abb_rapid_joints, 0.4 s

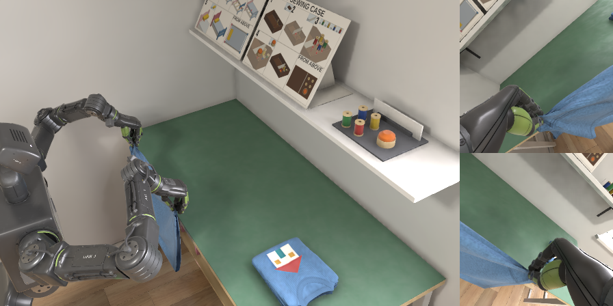R joints 113 44 -89 119 77 -86 75, 453 -124 223, 1 1 -100, 100 3 1, 0, tips 16 36 125, 22 48 125, 7 48 125, -12 47 122, -27 49 109. L joints 91 69 -61 121 76 -92 50, 439 291 223, 0 0 -100, -100 -2 0, 0, tips 15 -39 124, 21 -53 126, 4 -51 126, -12 -47 121, -27 -49 109. Torso joints 302. Base. Camera 171 -1229 1239, 32 74 -59, 90 -44 -6
T_ROB_R: MoveAbsJ [113.2,43.6,-88.8,119.4,76.7,-86.0,74.8], vmax, fine, tool0;
T_ROB_R: g_MoveTo 0.0;
T_ROB_R: Set_thumb [15.8,35.9,124.7];
T_ROB_R: Set_index [21.8,47.6,124.8];
T_ROB_R: Set_middle [7.2,47.7,125.3];
T_ROB_R: Set_ring [-12.4,47.2,122.0];
T_ROB_R: Set_little [-27.1,48.9,109.5];
T_ROB_L: MoveAbsJ [90.8,69.4,-61.3,121.4,76.1,-92.0,49.7], vmax, fine, tool0;
T_ROB_L: g_MoveTo 0.0;
T_ROB_L: Set_thumb [14.6,-39.0,124.3];
T_ROB_L: Set_index [20.8,-52.9,126.3];
T_ROB_L: Set_middle [3.8,-50.6,125.7];
T_ROB_L: Set_ring [-12.4,-47.1,121.1];
T_ROB_L: Set_little [-27.2,-49.1,109.5];
Set_torso [302.0];
Set_base [0.0,0.0,0.0];

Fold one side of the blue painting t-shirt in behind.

T_ROB_R: MoveAbsJ [112.7,43.7,-89.1,119.5,76.2,-85.8,74.9], vmax, fine, tool0;
T_ROB_R: Set_thumb [20.0,72.6,106.0];
T_ROB_R: Set_index [18.0,27.8,114.8];
T_ROB_R: Set_middle [5.0,38.2,119.8];
T_ROB_R: Set_ring [-12.4,48.0,122.0];
T_ROB_R: Set_little [-27.1,49.2,109.4];
T_ROB_L: MoveAbsJ [90.3,69.5,-61.5,121.6,75.8,-91.6,49.9], vmax, fine, tool0;
T_ROB_L: g_MoveTo 0.5;
T_ROB_L: Set_thumb [19.8,-75.1,104.9];
T_ROB_L: Set_index [19.2,-30.6,115.7];
T_ROB_L: Set_middle [4.9,-40.0,119.9];
T_ROB_L: Set_ring [-12.5,-47.2,121.2];
T_ROB_L: Set_little [-27.1,-49.4,109.4];
Set_base [0.2,0.0,0.0];
